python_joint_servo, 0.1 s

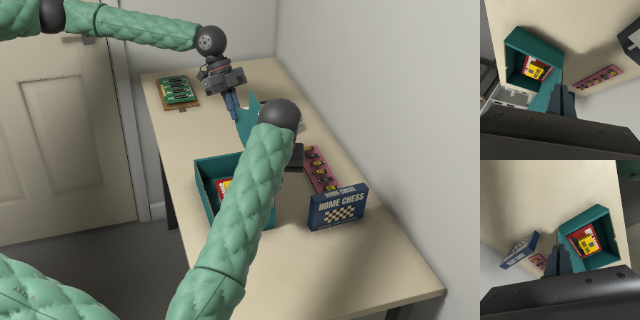R joints 54 39 -48 97 67 -97 -17, 842 -213 189, 11 18 -98, -88 47 -1, 2. L joints 72 40 -79 88 97 -61 -40, 891 103 173, 10 -56 -82, 99 16 1, 2. Torso joints 742. Base. Camera 400 -947 944, 34 70 -63, 90 -43 0
right.servo_j([0.946, 0.676, -0.842, 1.701, 1.163, -1.688, -0.297])
right.gripper.move(0.002)
left.servo_j([1.263, 0.692, -1.371, 1.533, 1.696, -1.057, -0.691])
left.gripper.move(0.002)
torso.move(0.742)
base.move(0.000, 0.000, 0.000)

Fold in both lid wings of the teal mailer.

right.servo_j([0.924, 0.670, -0.827, 1.736, 1.116, -1.700, -0.079])
right.gripper.move(0.004)
left.servo_j([1.268, 0.725, -1.401, 1.627, 1.557, -0.971, -0.402])
left.gripper.move(0.004)
